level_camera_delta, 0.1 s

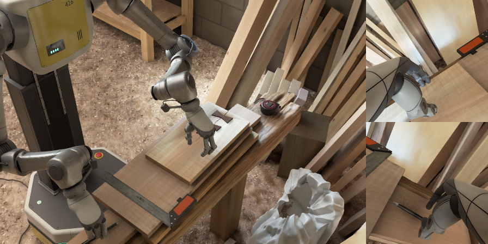R -249 1088 694, 0 100 0, 61 0 -79, 11, tips 17 32 122, 18 70 124, 7 47 80, -11 43 71. L 56 1030 992, -10 99 2, -78 -10 62, 50, tips 13 -18 134, 25 -84 135, 7 -85 135, -11 -44 71. Base. Camera 1893, 1 68 74, 100 -1 0

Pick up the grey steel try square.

R500500500500500500499t500501499i500500500m500500500r500500500 L487501449500500505501t500500500i500500500m500500500r500500500 B500500500
